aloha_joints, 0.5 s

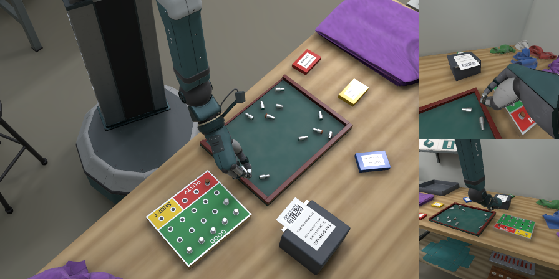R joints -10 74 94 -39 49, 660 145 80, 28 51 -81, 89 -46 1, 1, tips 14 34 124, 16 56 126, 7 45 63. Torso joints 840. Camera 1164 -145 1133, -50 19 -84, 38 93 -1
[-0.179, 1.295, 1.646, -0.675, 0.863, 0.01, 0.014, 0.034, 0.124, 0.016, 0.056, 0.126, 0.007, 0.045, 0.063, 0.840]

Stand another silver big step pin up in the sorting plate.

[-0.002, 1.388, 1.485, -0.611, 0.855, 0.00, 0.016, 0.046, 0.120, 0.018, 0.045, 0.122, 0.007, 0.045, 0.063, 0.840]
